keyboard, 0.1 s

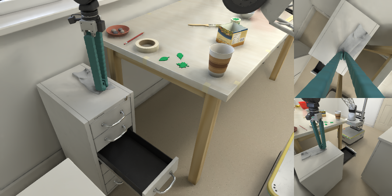R -217 597 820, 0 100 0, 25 1 97, 0. Camera 1248, -1 64 77, 100 1 0

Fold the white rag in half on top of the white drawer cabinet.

> d1 r1 w2 e4 x1
